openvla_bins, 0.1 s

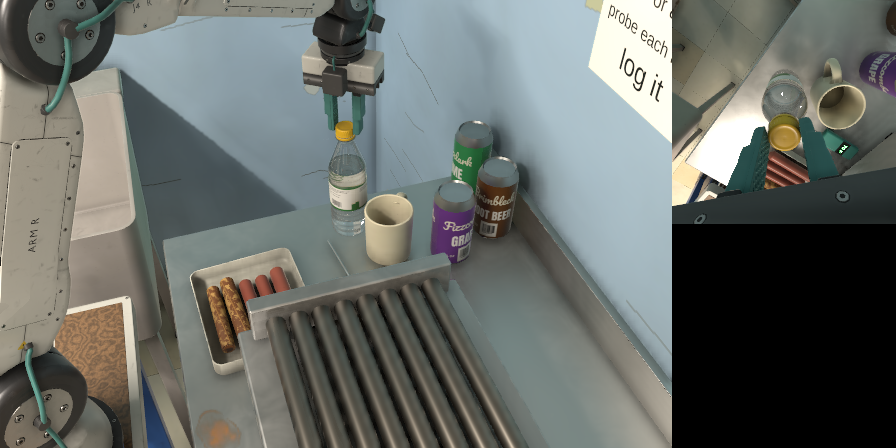R 15 -157 1090, 4 73 68, 93 22 -29, 30. Camera 846, -4 -73 -68

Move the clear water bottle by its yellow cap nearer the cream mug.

128 130 130 128 128 128 0
